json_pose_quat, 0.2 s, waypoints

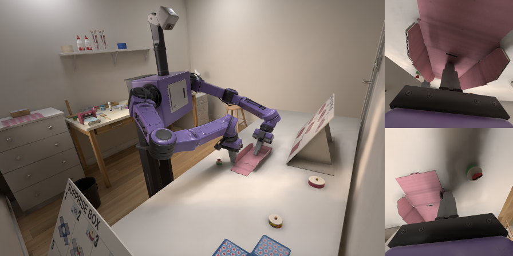R 448 -79 27, 5 17 -98, -96 27 0, 0. L 543 24 21, -27 -56 -79, 95 -27 -14, 0. Camera 666 -903 552, -43 82 -37, 90 43 -9
{"right": {"position": [0.448, -0.079, 0.027], "rotation": [0.072, -0.602, 0.793, 0.055], "gripper": 0.000}, "left": {"position": [0.543, 0.024, 0.021], "rotation": [0.141, 0.740, 0.587, -0.295], "gripper": 0.000}}

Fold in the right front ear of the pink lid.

{"right": {"position": [0.473, -0.080, 0.025], "rotation": [0.072, -0.602, 0.794, 0.055]}, "left": {"position": [0.544, 0.024, 0.014], "rotation": [0.138, 0.741, 0.589, -0.293]}}
